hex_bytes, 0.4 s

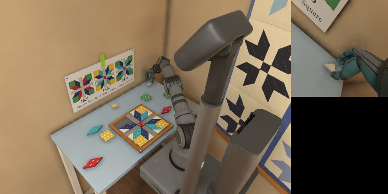R 43 836 1226, 0 100 0, -62 0 78, 34, tips 13 16 104, 18 62 105, 3 63 105. Base. Camera 1691, 1 63 78, 100 -1 0

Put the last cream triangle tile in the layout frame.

84981B8D0808802870955800800800800800800800800800800800800
